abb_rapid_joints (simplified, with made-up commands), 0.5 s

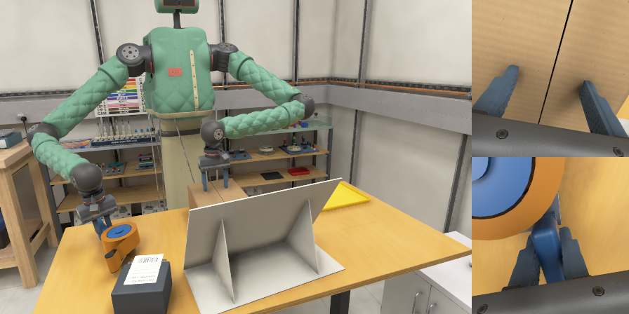R joints 34 49 -46 91 62 -84 9, 758 -395 41, -1 10 -99, 34 -93 -10, 22. L joints 62 28 -83 102 64 -88 73, 703 0 127, 0 0 -100, 1 -100 0, 69. Torso joints 829. Base. Camera 1733 -239 570, -91 29 -30, 31 95 -3
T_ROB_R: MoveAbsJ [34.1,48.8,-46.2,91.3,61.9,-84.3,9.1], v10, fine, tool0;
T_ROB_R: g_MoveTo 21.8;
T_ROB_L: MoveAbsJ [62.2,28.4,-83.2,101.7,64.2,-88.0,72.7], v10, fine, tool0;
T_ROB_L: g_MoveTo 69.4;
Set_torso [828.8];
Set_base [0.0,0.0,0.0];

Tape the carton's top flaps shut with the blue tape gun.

T_ROB_R: MoveAbsJ [30.0,45.7,-33.5,97.7,81.0,-83.2,42.9], v300, fine, tool0;
T_ROB_R: g_MoveTo 0.2;
T_ROB_L: MoveAbsJ [62.0,28.4,-83.4,101.5,64.0,-87.6,72.5], v10, fine, tool0;
T_ROB_L: g_MoveTo 69.9;
Set_base [0.1,0.0,0.0];
